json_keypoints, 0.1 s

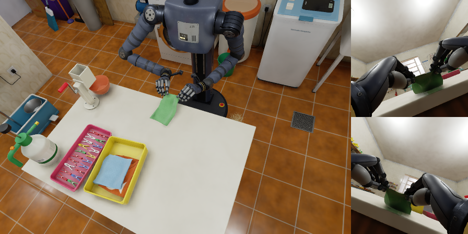R 405 -47 939, 87 42 -25, 28 -1 96, 0, tips 13 41 125, 22 51 126, 3 50 127, -12 46 121, -28 49 110. L 409 38 940, 84 -49 -24, -27 1 -96, 0, tips 17 -39 125, 23 -50 126, 4 -46 125, -12 -45 121, -27 -49 110. Base. Camera 1043 398 1879, -45 -30 -84, -38 92 -12
{"right": {"points": [300.4, -97.5, 968.4, 402.5, -47.1, 929.4, 408.0, -47.3, 948.6], "thumb": [12.7, 40.9, 124.6], "index": [22.1, 50.8, 125.8], "middle": [3.0, 50.1, 126.5], "ring": [-12.5, 46.1, 120.6], "little": [-28.0, 48.6, 109.6]}, "left": {"points": [308.2, 96.7, 968.6, 406.0, 38.1, 929.9, 411.5, 37.9, 949.2], "thumb": [16.8, -38.9, 125.2], "index": [23.1, -50.4, 125.6], "middle": [4.0, -46.0, 125.5], "ring": [-11.9, -45.1, 120.9], "little": [-27.3, -49.1, 109.5]}, "base": [0.0, 0.0, 0.000]}

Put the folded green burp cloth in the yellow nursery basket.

{"right": {"points": [301.0, -98.3, 971.3, 403.2, -47.9, 932.3, 408.7, -48.1, 951.5], "thumb": [16.9, 59.9, 117.7], "index": [19.8, 37.5, 120.5], "middle": [4.7, 43.2, 122.6], "little": [-27.9, 48.5, 109.6]}, "left": {"points": [310.0, 96.5, 972.7, 407.3, 37.9, 932.7, 413.0, 37.7, 951.9], "thumb": [17.1, -58.1, 118.1], "index": [19.9, -38.3, 120.7], "middle": [4.4, -41.5, 122.7], "ring": [-11.9, -45.2, 120.9], "little": [-27.3, -49.8, 109.5]}}
